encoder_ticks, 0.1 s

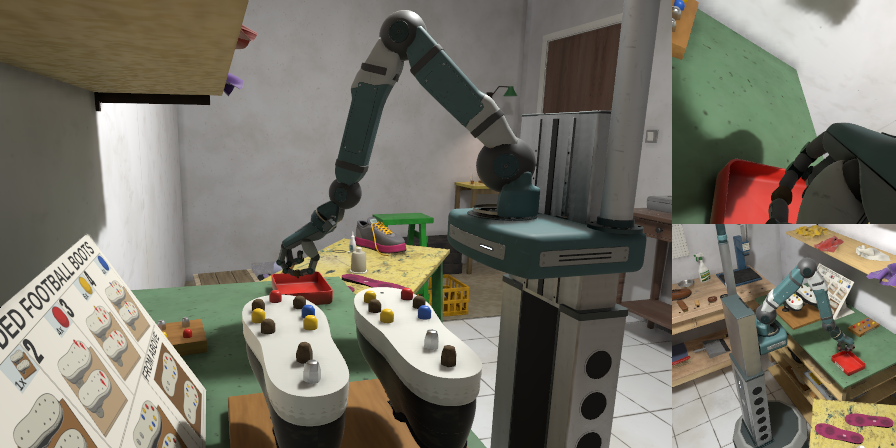R joints 32 34 132 -23 1, 455 -226 63, 0 2 -100, 84 -54 -1, 4, tips 18 33 107, 19 59 109, 6 45 63. Torso joints 713. Base. Camera 638 882 409, -24 -95 -19, -97 24 1
2410,2435,3550,1789,2064,4,18,33,107,19,59,109,6,45,63,713,0,0,2048

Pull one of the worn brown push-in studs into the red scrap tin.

2459,2469,3513,1789,2051,0,21,57,91,23,35,90,6,45,63,713,0,0,2048
